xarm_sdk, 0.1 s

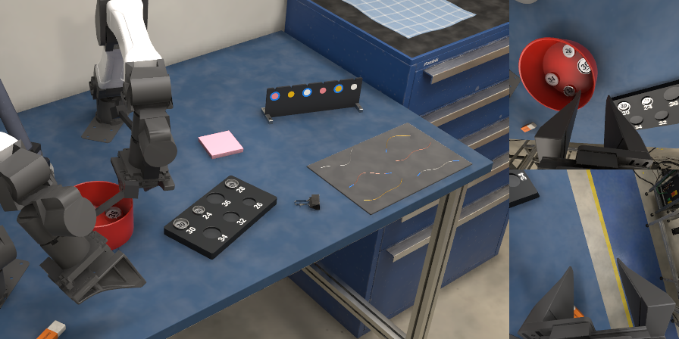R 324 -305 981, 55 10 -83, 67 -65 36, 75. L 237 -40 941, -10 -6 -99, 82 55 -12, 44. Camera 686 -1246 1931, -14 79 -59, 97 22 6
right.set_servo_cartesian([324.3, -304.9, 980.7, 156.6, -25.2, 56.3])
right.set_gripper_position(850)
left.set_servo_cartesian([236.5, -40.0, 940.8, -173.4, -0.6, 123.8])
left.set_gripper_position(498)

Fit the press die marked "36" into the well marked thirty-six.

left.set_servo_cartesian([222.0, -41.6, 943.5, -176.5, -0.2, 105.3])
